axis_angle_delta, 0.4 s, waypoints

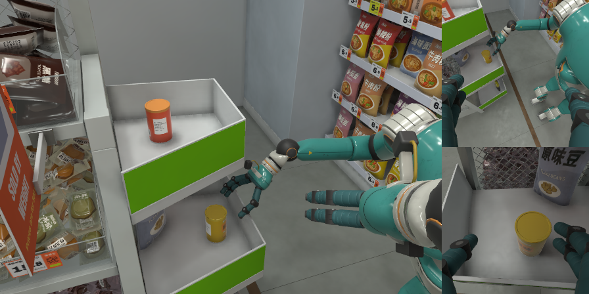R 395 -497 162, 79 10 -61, 9 -99 -5, 99, tips 0 -59 145, 12 58 147, -12 58 147. L 403 29 614, -27 -68 -68, -92 40 -2, 126, tips 0 75 145, 12 -74 147, -12 -74 147. Camera 700 306 963, -26 -78 -57, -95 32 -1

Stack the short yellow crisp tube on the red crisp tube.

right position: 1.4 -3.1 -1.9; rotation: -0.64 0.50 -0.58 4.7; gripper: 10.0; thumb: 0.0 0.0 0.0; index: 0.0 0.0 0.0; middle: 0.0 0.0 0.0
left position: 0.0 0.0 0.0
